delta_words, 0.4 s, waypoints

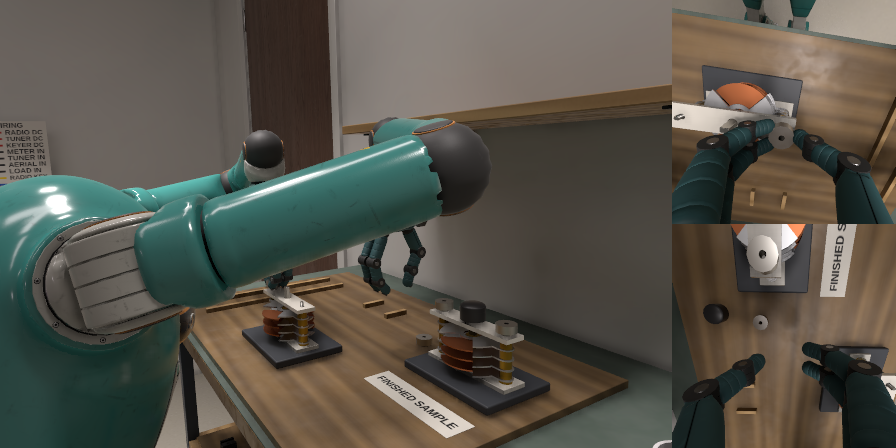R 90 218 791, 0 100 1, -84 0 -54, 40, tips 0 -29 145, 12 28 147, -12 27 146. L -125 227 869, 2 100 -1, -57 2 82, 18, tips 0 17 145, 12 -18 146, -12 -17 146. Base. Camera 346, -1 15 99, 100 4 0

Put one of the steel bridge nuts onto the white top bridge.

R right 0 open 1t500500500i500500500m500500500 L right 1 up 4 near 1 ccw 9 open 6t500504500i500496500m500496500
